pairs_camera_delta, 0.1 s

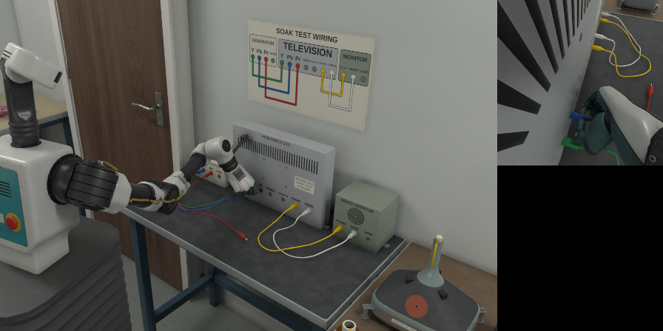R -3 92 1772, 10 51 85, 67 60 -44, 0, tips 16 37 104, 18 57 108, 6 45 63, -11 43 56, -22 42 51. Base. Camera 1703, 0 -90 -44

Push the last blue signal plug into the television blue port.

position x=+0 y=+0 z=-1 rotation rx=+0.2 ry=+0.0 rz=-0.5 grip=+1 thumb thumb_x=+5 thumb_y=+21 thumb_z=-13 index index_x=+6 index_y=-24 index_z=-18 middle middle_x=+0 middle_y=+0 middle_z=+0 ring ring_x=+0 ring_y=+0 ring_z=+0 little little_x=+0 little_y=+0 little_z=+0
